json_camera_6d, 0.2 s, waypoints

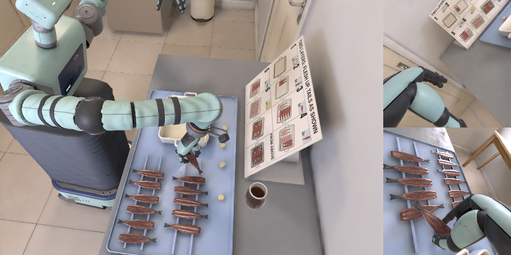R -1 95 859, 20 51 83, -87 49 -9, 12, tips 13 22 104, 13 56 105, 5 36 59. L -84 -467 1085, 0 59 81, -98 -16 12, 81, tips 13 10 103, 18 -89 104, 3 -90 105. Base. Camera 827, 0 -59 -81
{"right": {"position": [-0.001, 0.095, 0.859], "rotation": [0.456, 0.704, -0.544, -0.866, 0.491, -0.091], "gripper": 0.012, "thumb": [0.013, 0.022, 0.104], "index": [0.013, 0.056, 0.105], "middle": [0.005, 0.036, 0.059]}, "left": {"position": [-0.084, -0.467, 1.085], "rotation": [-0.202, 0.793, -0.575, -0.979, -0.162, 0.120], "gripper": 0.081, "thumb": [0.013, 0.010, 0.103], "index": [0.018, -0.089, 0.104], "middle": [0.003, -0.090, 0.105]}, "base": [0.000, 0.000, 0.000]}

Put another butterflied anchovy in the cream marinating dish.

{"right": {"position": [0.005, 0.055, 0.888], "rotation": [0.260, 0.768, -0.586, -0.929, 0.364, 0.064], "gripper": 0.000, "thumb": [0.013, 0.024, 0.104], "index": [0.014, 0.053, 0.105], "middle": [0.005, 0.036, 0.059]}, "left": {"position": [-0.084, -0.467, 1.085], "rotation": [-0.202, 0.793, -0.575, -0.979, -0.162, 0.121], "gripper": 0.081, "thumb": [0.013, 0.010, 0.103], "index": [0.018, -0.089, 0.104], "middle": [0.003, -0.090, 0.105]}, "base": [0.000, 0.000, 0.000]}
